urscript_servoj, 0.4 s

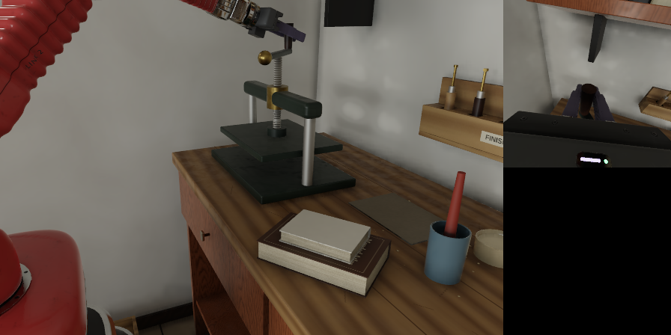R joints -38 41 60 -68 26 -105, 820 478 375, 92 19 -34, 20 -98 0, 26. Camera 220 -594 429, 36 86 -35, 92 -39 -1
servoj([-0.6605, 0.7225, 1.0520, -1.1899, 0.4615, -1.8269])
rq_move(202)

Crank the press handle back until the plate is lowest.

servoj([-0.5525, 0.6810, 1.1274, -1.2575, 0.4494, -1.7510])
rq_move(211)
